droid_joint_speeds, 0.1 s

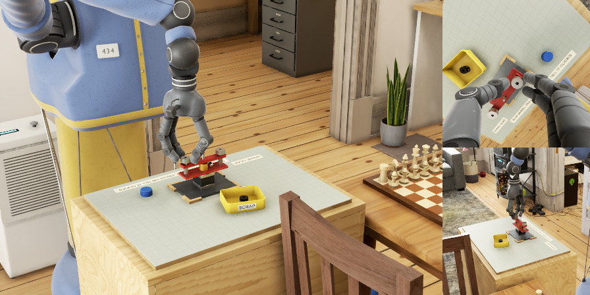R joints 127 21 -122 110 -63 26 -40, 706 -53 122, 0 -1 -100, -81 -58 0, 25, tips 0 -24 177, 15 23 178, -15 23 178. Torso joints 525. Camera 2249 -754 894, -81 42 -41, 47 88 -1

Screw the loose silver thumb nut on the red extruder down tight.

[0.17, -0.11, -0.24, 0.05, 0.28, 0.06, -1.73, 0.84, 0.000, 0.000, 0.000, 0.000, 0.000, 0.000, 0.000, 0.000, 0.000, -0.001]
